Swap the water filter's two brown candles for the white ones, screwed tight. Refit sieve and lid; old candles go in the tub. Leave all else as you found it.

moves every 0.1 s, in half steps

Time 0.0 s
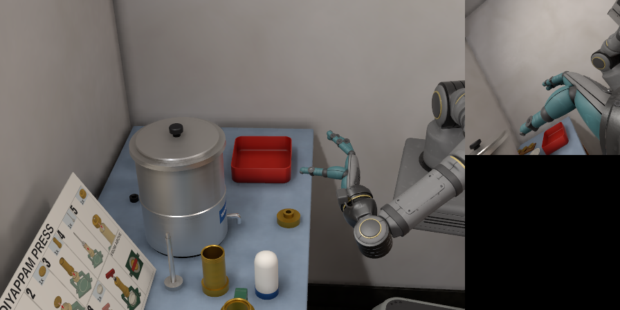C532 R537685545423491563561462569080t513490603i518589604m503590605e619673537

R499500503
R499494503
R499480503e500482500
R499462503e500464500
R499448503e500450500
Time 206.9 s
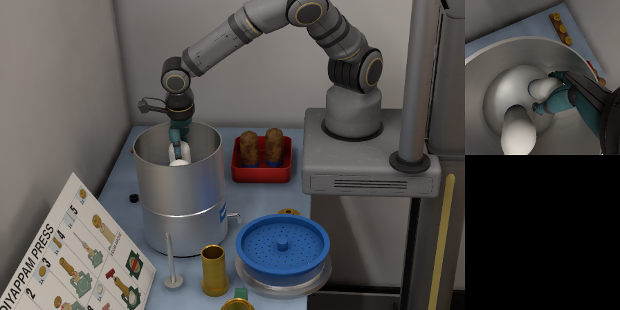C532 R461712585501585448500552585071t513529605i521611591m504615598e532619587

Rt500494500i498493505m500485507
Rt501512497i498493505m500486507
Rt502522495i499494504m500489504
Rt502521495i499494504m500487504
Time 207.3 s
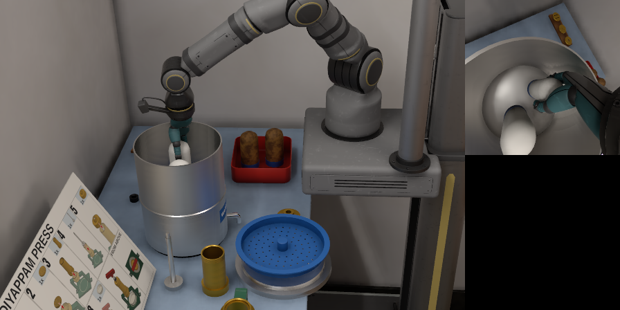C532 R461712586501586448500552586054t514536603i519603597m503603604e532619587

Rt502513496i499494504m500485505
Rt502514494i499493504m500483504
Rt503518492i499492504m500483504
Rt504521491
Rt504522490
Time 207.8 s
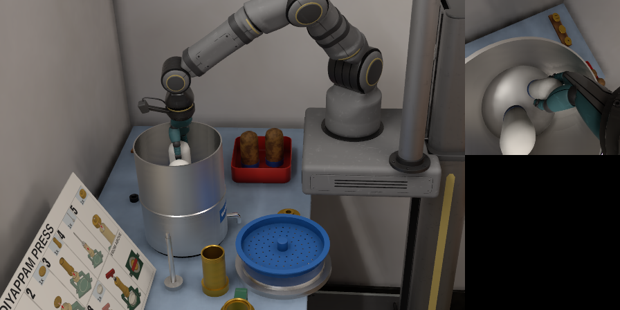C532 R461712586501586449499551586052t514537603i519601598m502601604e532619587

Rt504522490
Rt503522490
hold
R498500501498502501500
R497500503502512499500
R496500506504522501500
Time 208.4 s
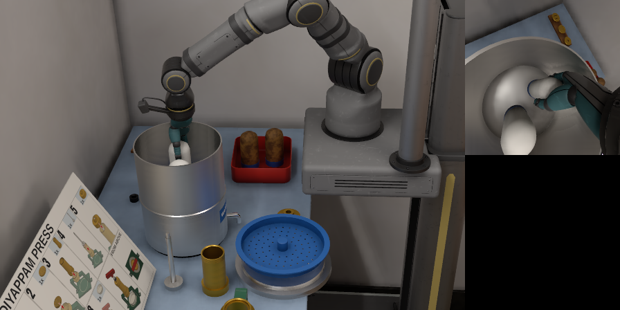C532 R461712585500586449501551586051t514538604i519602598m502602604e532619587

R496500506504530501500
R496500506502532499500
R496500506499532498500
R496500506497530499500
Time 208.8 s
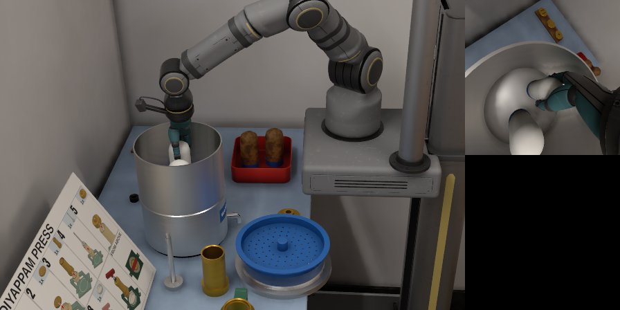C532 R460712586491587452517548586050t510538603i521600599m504601604e532621585

R497502505498522501500
R497502505
R499502504497506499500
hold
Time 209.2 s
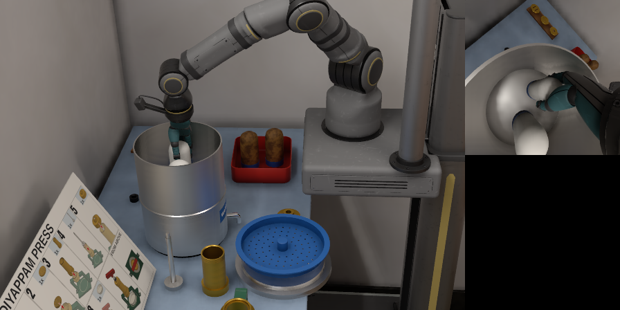C532 R460712586486588454523548584050t508538603i521600599m505601604e532621584

hold
Rt503496502i501506496m500508497
Rt503475504i502507495m500515492
Rt506472504m500515492
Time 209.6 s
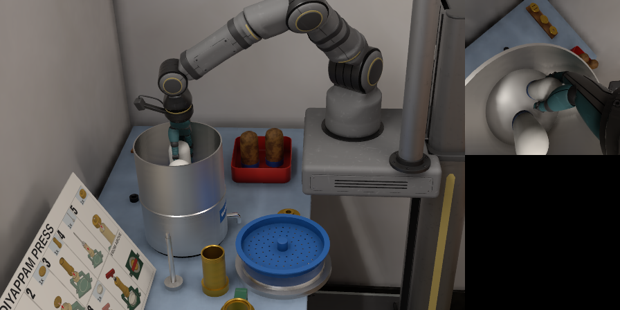C532 R460712586486587453525549584068t511526606i522605595m504610600e532621584

Rt505474502i502507495m500513492
R499498503t501495500i500507495m500504498
Rt498507499i498504497m499500501
Rt497510499m499497502
